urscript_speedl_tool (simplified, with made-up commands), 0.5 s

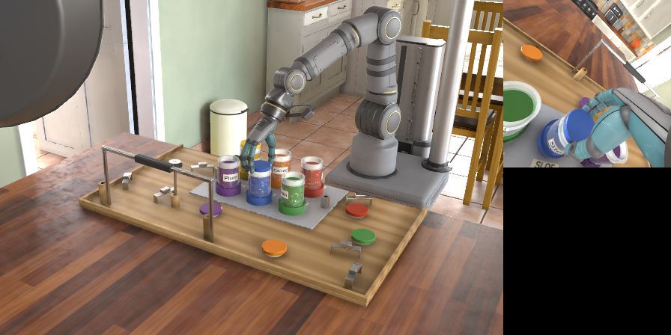R 30 591 1294, 3 100 -1, -77 1 -63, 52, tips 12 5 105, 21 70 105, 5 70 105. Base. Camera 705, 1 42 91, 100 -2 0

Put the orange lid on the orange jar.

speedl(in_tool([0.119, 0.074, -0.038, 0.00, -0.02, 0.00]), a=5)
rq_move(45)
set_thumb([0.000, -0.008, 0.000])
set_index([0.000, 0.013, 0.000])
set_middle([0.000, 0.011, 0.000])
set_base([0.000, 0.000, 0.000])
